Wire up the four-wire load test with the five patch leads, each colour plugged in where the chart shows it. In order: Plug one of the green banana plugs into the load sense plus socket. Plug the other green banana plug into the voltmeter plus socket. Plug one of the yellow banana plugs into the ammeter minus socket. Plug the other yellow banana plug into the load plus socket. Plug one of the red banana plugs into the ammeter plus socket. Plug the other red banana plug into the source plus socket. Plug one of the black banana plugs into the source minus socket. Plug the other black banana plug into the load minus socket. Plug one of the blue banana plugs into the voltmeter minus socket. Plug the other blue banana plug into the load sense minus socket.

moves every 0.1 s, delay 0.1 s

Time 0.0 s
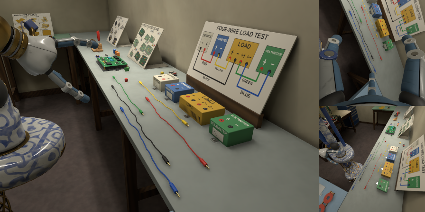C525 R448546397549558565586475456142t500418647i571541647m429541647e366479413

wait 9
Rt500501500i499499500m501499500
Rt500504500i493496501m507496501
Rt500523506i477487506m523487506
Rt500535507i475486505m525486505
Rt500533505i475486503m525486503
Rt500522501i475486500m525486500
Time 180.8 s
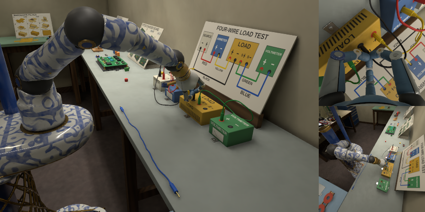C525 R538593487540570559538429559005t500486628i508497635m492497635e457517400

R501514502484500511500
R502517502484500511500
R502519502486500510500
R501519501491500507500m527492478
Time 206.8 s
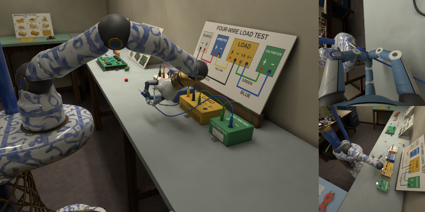C525 R489599476428560534555580474007t500483628i507495634m493495634e470524421

Rt500507497
R503497499504500498500
R507494498510500496500
R512490497515500492500
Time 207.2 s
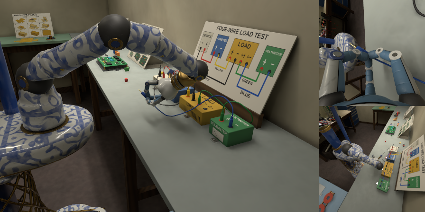C525 R490599476428560535556580476006t500484628i507495635m493495635e470524420

R516487496519500488500e492500475
R518484495522500484500
R520482495524500481500
R521482495523500479500
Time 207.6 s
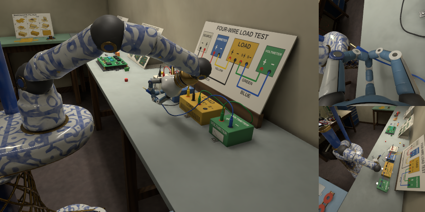C525 R496593475439560551569573497006t500484628i507495635m493495635e467523411

R522482495522501477500
R521482495520501475500
R521481495518501473500e482500471
R521482495515501471500
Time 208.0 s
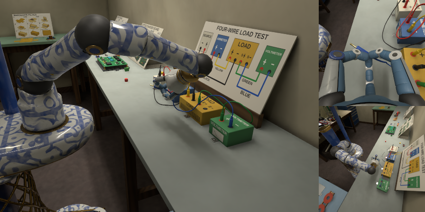C525 R506586473459558570589543516006t500484628i507495635m493495635e460522400

R521482495513501470500
R520483495511501470500
R520484495509502470500
R521488495506502469500
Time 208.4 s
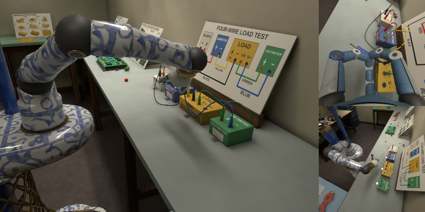C525 R515579472482556581598504520006t500484628i507495635m493495635e453522390

R522493495503502468500
R524499495501503468500e488511481
R525502495499504468500e490514482
R525504495496504468500e491512485
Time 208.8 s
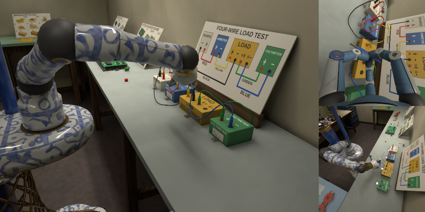C525 R526574469513552584587453516006t500484628i507495635m493495635e446524382

R524505495493504468500e493510489
R524505495491505469500
R523505495489505471500
R522508497488505474500
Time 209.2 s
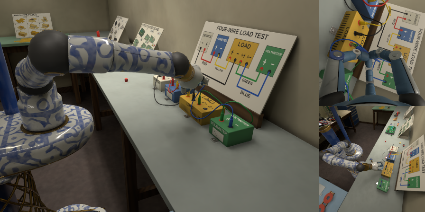C525 R536576467537547580561423517006t500484628i507495635m493495635e444529377

R521514500488505478500
R517517504492504485500
R512518506496502493500
R506514505
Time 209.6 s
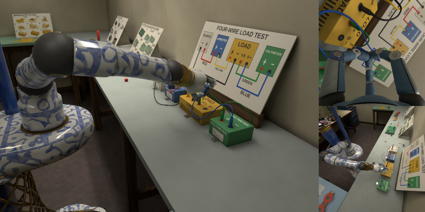C525 R547580466560542569530409529006t500484628i507495635m493495635e446530378

R503509503499500500500
hold
R501502501
R501501500500501500500
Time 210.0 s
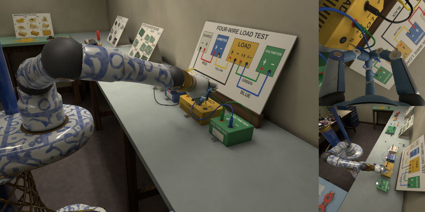C525 R549584468561541568529409530006t500484628i507495635m493495635e449532379

hold
hold
R499505499499500500500
R499509497
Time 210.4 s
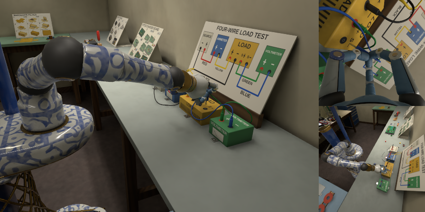C525 R549585468561542567529409530006t500484628i507495635m493495635e449532380

R500509498
R500506499
R500505500
R500505500
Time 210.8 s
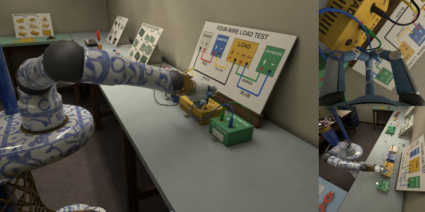C525 R549588467561542567529409531006t500484628i507495635m493495635e449534379

R499504498499500500500
R497504497498500501500
R496504496
R496505496498500502500
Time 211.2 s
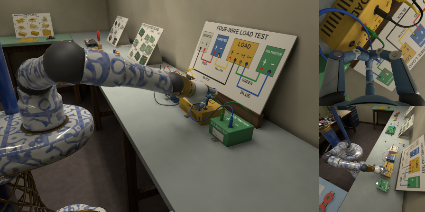C525 R549590467561543566529410532006t500485628i507496635m493496635e449534379

Rt500506496
R499503500
hold
hold
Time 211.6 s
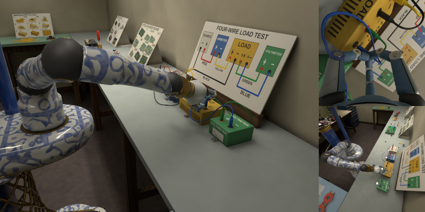C525 R548591466561545566531411533005t500485628i507496635m493496635e449533379

R500503500495500505500
R500505501490500509500
R501506501487500512500i474493476
R501508501486500513500t500506496m526493476
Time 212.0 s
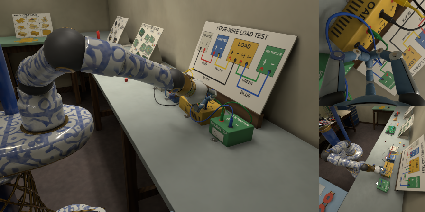C525 R548592466558553563536415539005t500485628i508496635m493496635e450526384

R502510501485500514500
R503511501485500514500
R503512501485500514500
R502514502485500514500
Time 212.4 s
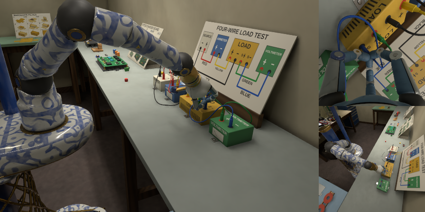C525 R548594466546573550550432554005t500486628i508497635m493497635e454513401

R502517502485501514500t500505497i473492477m526492477
R502519501487501512500m526492478
R502519501491500508500
hold
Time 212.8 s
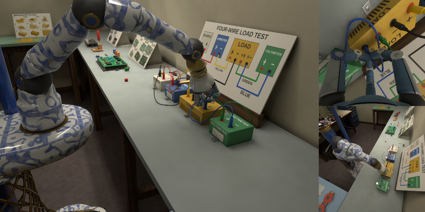C525 R548595466533587536559451564004t500487627i509498634m492498634e458509416

R501513500i473491479
R501506500
R501501500
R501498500
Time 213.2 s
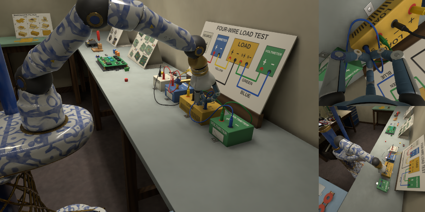C525 R548595466529590531561457566004t500487627i509498634m492498634e459509418

R501498500i473492477
R500498500m526493477
R500499500
hold
Rt500500501i489498494m509498495
Rt500501500i510507506m490507506
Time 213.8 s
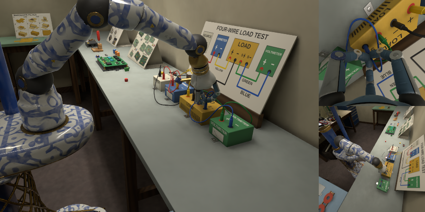C525 R548595466529590531561457566005t500487628i509496635m493496635e459509418

Rt500500499i511509507m489508507
Rt500500499i511510507m489510507
Ri510507504m490507504
Ri503504502m497504502
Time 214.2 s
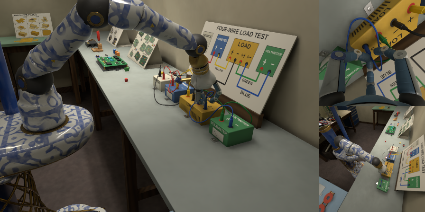C525 R548594466529591531561458567018t500487627i518504642m482504642e459509418

Ri499503502m501502502
Ri495502502m505501502
Ri495502502m505501502
Ri496502502m503501502
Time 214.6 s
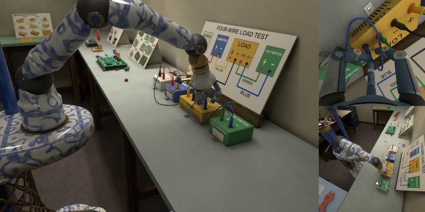C525 R548594466529591531561458567018t500486627i517506644m482508645e459509418

Ri499502502
Ri499502502
hold
R500498500t500502505i494498489m506497490
R498490497t500497505i498501481m501500486
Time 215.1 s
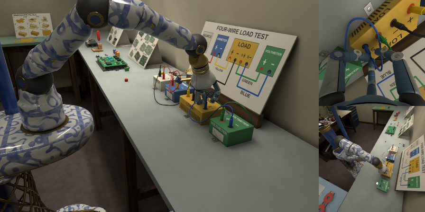C525 R548594466529591531561458567016t500487628i515508646m484508646e459509418

R494481493t500490504i506505480m495504488
R486478485t500486501i514509493m487508495
R478477476t500485501i517509505m484509501
R469478468500500501500t500485506i517509514m483509508
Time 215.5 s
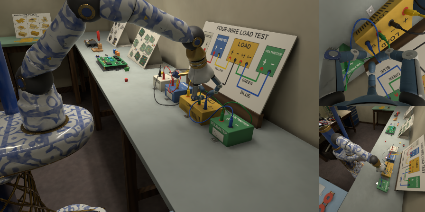C525 R544587461529590531561457567030t500476633i519512628m480511633e454504417

R464478464t500483513i517509517m485509512
R462473468t500484512i514508512m486509511
R463468476e457477494
R468466485
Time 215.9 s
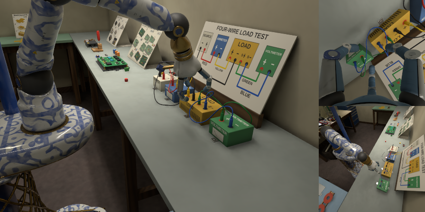C525 R529576448529591531562458566074t500456645i540523646m461523645e438494411

R475469492
R481474496t500498499
R486481498t500499500
R493489499t500499500
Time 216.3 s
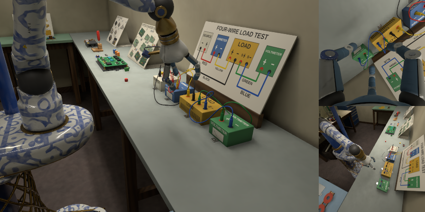C525 R519564444529591531562458567079t500453646i541524646m459524646e423486414

R498496500
hold
hold
hold
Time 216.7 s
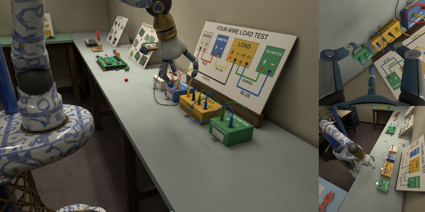C525 R517562444528591531562458567079t500452646i541524646m459524646e421485415

hold
hold
hold
hold
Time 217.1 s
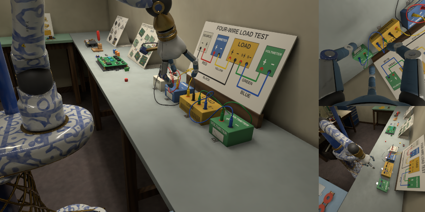C525 R517562444528591531562458567079t500452646i541524646m459524646e421485415

hold
hold
hold
hold
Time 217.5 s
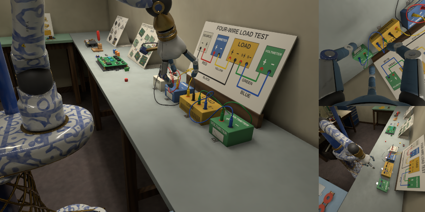C525 R517562444528591531562458567079t500452646i541524646m459524646e421485415

done
